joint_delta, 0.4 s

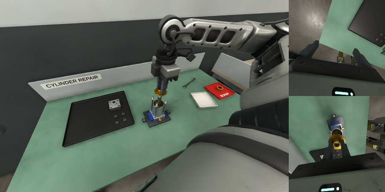R joints 113 72 -101 128 -78 94 -22, 330 -272 211, 0 0 -100, -98 21 0, 23. L joints -32 133 36 112 123 -75 42, 395 257 253, 0 0 -100, 0 -100 0, 110. Torso joints 451. Base. Head -33 45. Camera 108 -44 477, 59 -39 -71, -54 -84 0

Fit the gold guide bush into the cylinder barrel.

R487503494505485487501477 B500500500 E501500
